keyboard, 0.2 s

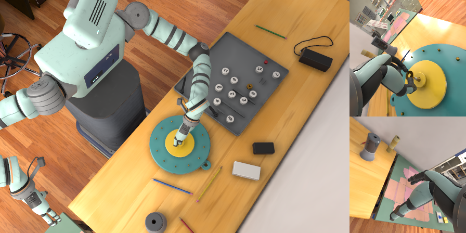R -387 936 83, 1 100 0, 54 -1 -84, 81, tips 13 -10 103, 18 89 104, 3 90 105. L 32 1116 368, 0 100 0, 50 0 87, 9, tips 14 -26 91, 14 -57 91, 5 -37 56. Base. Camera 1198, 1 92 39, 100 -1 0

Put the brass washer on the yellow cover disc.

L> d1 f8 w1 x3
